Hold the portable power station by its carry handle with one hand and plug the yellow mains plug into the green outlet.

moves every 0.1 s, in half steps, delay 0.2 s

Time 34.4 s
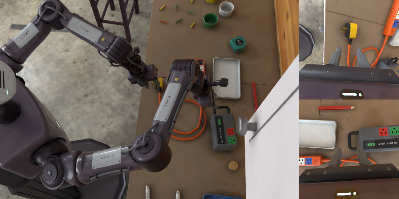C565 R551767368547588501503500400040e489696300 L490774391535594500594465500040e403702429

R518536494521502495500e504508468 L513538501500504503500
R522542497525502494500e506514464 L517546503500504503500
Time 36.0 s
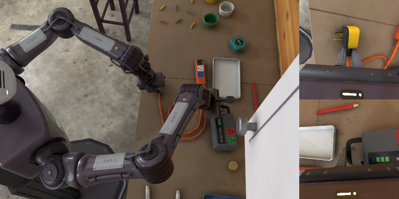C565 R561783368551584518502519402012e491700293 L497791392533594499594467497014e408710425

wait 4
L497498502
hold
hold
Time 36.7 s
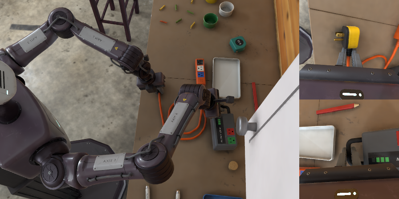C565 R561783368551584518502519402012e491700293 L496791392533594499594467497014e408710426

L496498501
L496494501
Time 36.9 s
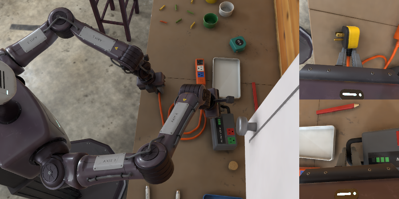C565 R561783368551584518502519402012e491700293 L497791392533594499594467497014e408710426

L496476501
L492456499500504497500
L480442492506516488500
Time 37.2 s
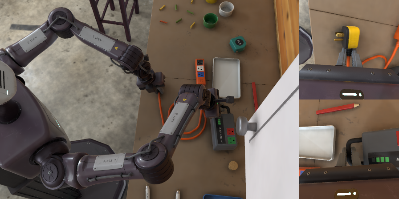C565 R561783368551584518502519402012e491700293 L496790392533594499594467497014e408709426

R494496502 L467434489513528481500
R487496502500496500500 L457430484517538473500
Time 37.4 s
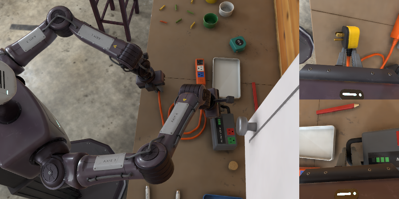C565 R561783368551584518502519402012e491700293 L496784392535594498593465494014e405706428

R476496505500490500500 L450430479520546469500
R465496503500484500500 L447438477521548468500
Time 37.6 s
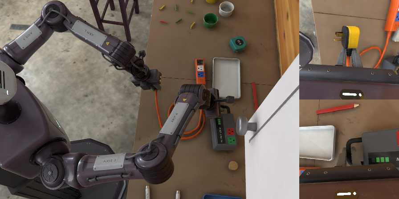C565 R561783368551584518503519402012e491699293 L492777390543590499589458480014e399702433

R460496499500482500500 L447446477520548466500e433480540
R456498497500480500500 L448456476518546467500
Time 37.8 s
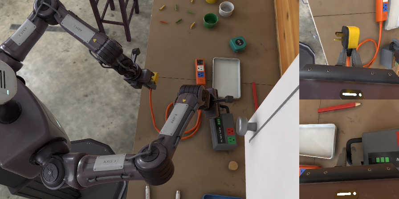C565 R558783369550584521509519402012e491699290 L487770388553584498577450461014e392699438

R452498495500478500500 L450462474518544470500
R454498494501480502500e494492475 L458468479516538474500
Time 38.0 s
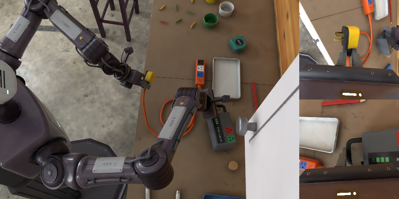C565 R554783369548584525517519403012e490699286 L481764385563577494562445444014e384697443

R461498493500484503500e492484486 L466474483514530478500
R470498492498490501500e494488492 L473480487511522485500
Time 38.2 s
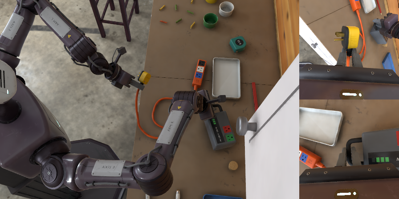C565 R550783369546584530527519406012e490698282 L476761383570571489546443432014e377698446

R475498493498492501513 L480486490505516489500
R484498494 L487492495501510494500
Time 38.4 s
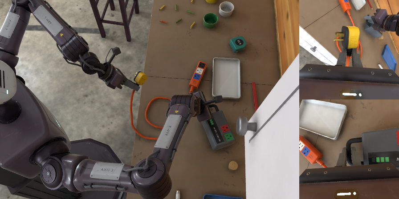C565 R546783369543584533533520408012e489696280 L473758381574566485535444425014e373698448

hold
R495496496 L496498498
